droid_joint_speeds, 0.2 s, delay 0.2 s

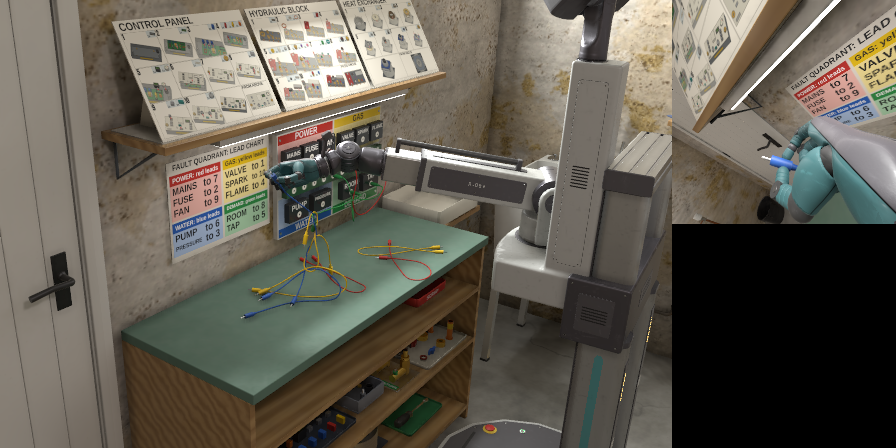R joints -25 97 75 55 -36 34, 653 433 418, -4 98 -18, 99 2 -16, 0, tips 17 36 104, 20 58 105, 7 33 70, -8 29 64, -17 31 57. Torso joints 688. Base. Camera -435 1900 1027, 48 -79 -37, -85 -53 2

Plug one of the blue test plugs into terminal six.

[-0.15, 0.05, 0.057, -0.21, 0.09, 0.23, 1.00, 0.000, 0.000, 0.000, 0.000, 0.000, 0.000, 0.000, 0.000, 0.000, 0.000, 0.000, 0.000, 0.000, 0.000, 0.000, 0.000, 0.000, 0.000, 0.00]
